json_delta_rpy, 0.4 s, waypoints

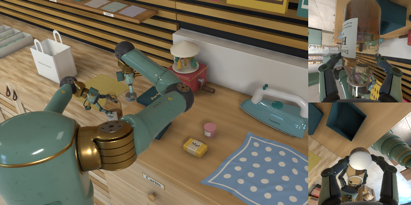R 432 -210 207, 0 0 -100, -100 -6 0, 31, tips 0 -20 95, 0 22 96. L 444 -134 159, -29 -83 -47, 94 -33 0, 51, tips 0 32 96, 0 -30 97. Camera -536 -250 877, 80 -3 -59, -10 -99 -8

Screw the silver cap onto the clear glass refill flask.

{"right": {"position": {"x": 0.2, "y": 49.2, "z": 45.6}, "rotation": {"roll": 0.0, "pitch": 0.1, "yaw": 22.4}, "grip": 0.20, "thumb": {"thumb_x": 0.0, "thumb_y": 30.1, "thumb_z": -16.3}, "index": {"index_x": 0.0, "index_y": -41.6, "index_z": -28.5}}, "left": {"position": {"x": 0.0, "y": 0.1, "z": 0.6}, "grip": 0.44, "thumb": {"thumb_x": 0.0, "thumb_y": -33.7, "thumb_z": -11.4}, "index": {"index_x": 0.0, "index_y": 47.2, "index_z": -25.9}}}
